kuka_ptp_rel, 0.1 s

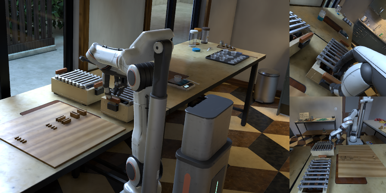R joints 26 4 96 -64 78 56, 502 -364 146, 0 -8 -100, -3 -100 8, 33, tips 22 40 176, 33 94 178, 9 94 178, -14 58 83, -31 58 75. Torso joints 237. Base. Camera -575 1061 867, 49 -79 -38, -83 -55 8

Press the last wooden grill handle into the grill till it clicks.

PTP_REL {A1 0.21, A2 -0.56, A3 -1.77, A4 -0.15, A5 2.06, A6 -2.54}
GRIP(54.5)
SET_index({index_x 0.0, index_y -1.1, index_z -0.1})
SET_middle({middle_x 0.0, middle_y -1.0, middle_z -0.1})
SET_ring({ring_x 0.3, ring_y -1.3, ring_z -0.3})
SET_little({little_x -0.9, little_y 0.7, little_z -0.8})
